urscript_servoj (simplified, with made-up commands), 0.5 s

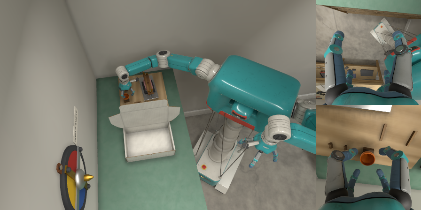R joints -16 69 26 74 69 -94 -35, 228 -740 966, -1 1 -100, 99 11 -1, 66, tips 0 -40 123, 40 0 123, 0 39 123, -40 0 123. L joints 117 47 -65 82 -59 113 -20, 401 121 1387, 0 0 -100, 0 -100 0, 126, tips 0 73 123, 73 0 123, 0 -73 123, -73 0 123. Torso joints 557. Base. Camera 901 -24 2310, -44 -30 -85, -53 85 -2
right: servoj([-0.2798, 1.2011, 0.4515, 1.2903, 1.1964, -1.6323, -0.6169])
right: rq_move(122)
right: set_thumb([0.000, -0.040, 0.123])
right: set_index([0.040, 0.000, 0.123])
right: set_middle([0.000, 0.039, 0.123])
right: set_ring([-0.040, 0.000, 0.123])
left: servoj([2.0455, 0.8127, -1.1367, 1.4244, -1.0342, 1.9712, -0.3501])
left: rq_move(0)
left: set_thumb([0.000, 0.073, 0.123])
left: set_index([0.073, 0.000, 0.123])
left: set_middle([0.000, -0.073, 0.123])
left: set_ring([-0.073, 0.000, 0.123])
set_torso([0.557])
set_base([0.000, 0.000, 0.0000])

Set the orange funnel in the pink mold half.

right: servoj([-0.1940, 1.1942, 0.3776, 1.1834, 1.1678, -1.5906, -0.6666])
right: set_thumb([0.000, -0.039, 0.123])
right: set_middle([0.000, 0.040, 0.123])
left: servoj([2.0456, 0.8120, -1.1370, 1.4231, -1.0338, 1.9720, -0.3504])
set_base([0.000, 0.000, 0.0001])
